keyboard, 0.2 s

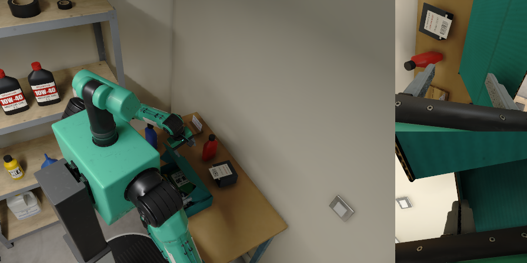R 57 1234 733, 87 -12 48, -49 -2 87, 2. L 29 1070 905, 31 94 15, -79 34 -51, 83. Base. Camera 1406, 6 72 69, 100 -8 0

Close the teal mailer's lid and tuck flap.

R> x2 L> d5 f1 s18 e2 j2
